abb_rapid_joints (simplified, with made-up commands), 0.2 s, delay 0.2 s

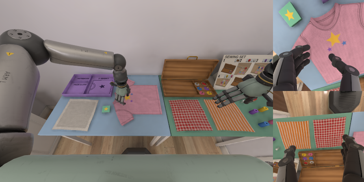R joints 4 124 -9 119 -69 27 31, 372 -490 1047, 0 0 -100, 0 100 0, 126, tips 0 -75 145, 23 74 147, 0 74 147, -23 74 147. L joints 104 20 -116 103 -66 8 -40, 500 85 886, 0 0 -100, 85 -52 0, 52, tips 0 38 145, 23 -32 147, 0 -32 147, -23 -32 147. Torso joints 723. Base. Head 0 52. Camera 130 -2 1443, 62 0 -79, 0 -100 0
T_ROB_R: MoveAbsJ [3.8,123.5,-8.8,119.2,-68.7,26.8,30.6], v10, fine, tool0;
T_ROB_R: g_MoveTo 126.1;
T_ROB_R: Set_thumb [0.0,-75.3,145.1];
T_ROB_R: Set_index [23.0,73.6,146.7];
T_ROB_R: Set_middle [0.0,73.6,146.7];
T_ROB_R: Set_ring [-23.0,73.6,146.7];
T_ROB_L: MoveAbsJ [103.9,20.4,-116.5,102.6,-66.4,8.0,-40.4], v10, fine, tool0;
T_ROB_L: g_MoveTo 52.2;
T_ROB_L: Set_thumb [0.0,38.1,144.7];
T_ROB_L: Set_index [23.0,-31.8,146.6];
T_ROB_L: Set_middle [0.0,-31.8,146.6];
T_ROB_L: Set_ring [-23.0,-31.8,146.6];
Set_torso [723.3];
Set_base [0.0,0.0,0.0];
Set_head [-0.1,51.6];

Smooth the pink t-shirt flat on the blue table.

T_ROB_L: MoveAbsJ [102.2,24.8,-116.0,104.4,-67.3,5.7,-28.9], v100, fine, tool0;
T_ROB_L: g_MoveTo 48.5;
T_ROB_L: Set_thumb [0.0,34.5,144.8];
T_ROB_L: Set_index [23.0,-33.3,146.8];
T_ROB_L: Set_middle [0.0,-33.3,146.8];
T_ROB_L: Set_ring [-23.0,-33.3,146.8];
Set_base [-0.1,0.1,0.0];
